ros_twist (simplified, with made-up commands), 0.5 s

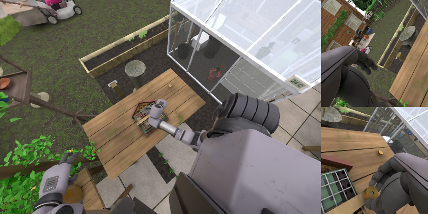R 356 -327 116, 0 0 -100, 19 -98 0, 21, tips 12 26 124, 22 63 125, 5 62 125, -12 43 56, -28 40 51. L 480 200 422, 34 -2 -94, -63 74 -24, 72, tips 15 -4 124, 24 -90 126, 5 -90 125, -11 -40 66, -27 -38 59. Base. Head -60 69. Camera 188 -49 954, 18 -31 -93, -87 -50 0

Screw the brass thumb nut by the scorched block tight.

right_twist: {linear: {x: 0.000, y: 0.000, z: 0.000}, angular: {x: 0.00, y: 0.00, z: -0.01}}
right_gripper: {position: 0.032}
right_thumb: {thumb_x: -0.014, thumb_y: -0.052, thumb_z: 0.013}
right_index: {index_x: 0.002, index_y: 0.033, index_z: 0.006}
right_middle: {middle_x: 0.000, middle_y: 0.035, middle_z: 0.009}
right_ring: {ring_x: 0.000, ring_y: -0.001, ring_z: 0.003}
right_little: {little_x: 0.000, little_y: -0.001, little_z: 0.003}
left_twist: {linear: {x: 0.000, y: 0.000, z: 0.000}, angular: {x: 0.00, y: 0.00, z: 0.00}}
left_gripper: {position: 0.072}
left_thumb: {thumb_x: 0.000, thumb_y: 0.000, thumb_z: 0.000}
left_index: {index_x: 0.000, index_y: 0.000, index_z: 0.000}
left_middle: {middle_x: 0.000, middle_y: 0.000, middle_z: 0.000}
left_ring: {ring_x: 0.000, ring_y: 0.000, ring_z: 0.000}
left_little: {little_x: 0.000, little_y: 0.000, little_z: 0.000}
cmd_vel: {linear: {x: 0.000, y: 0.000}, angular: {z: 0.000}}
head: {pan: 0.00, tilt: 0.00}
